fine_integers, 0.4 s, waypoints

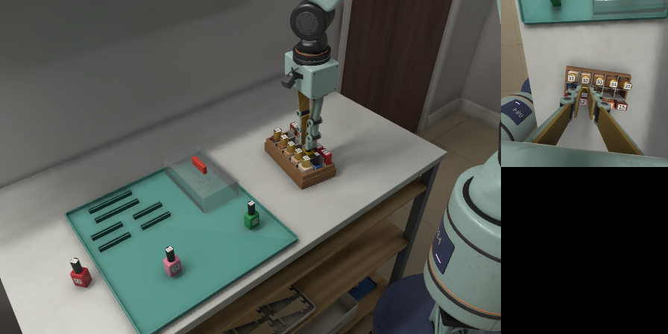R 510 -151 110, -3 0 -100, 58 -81 -2, 17. Base. Camera 528 831 827, 11 -76 -64, -99 -13 -2
51001,-15081,11045,-29794,-9540,474,1653,0,0,0

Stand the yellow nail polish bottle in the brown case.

50738,-15094,8692,-29913,-9595,-10,707,-3,16,2
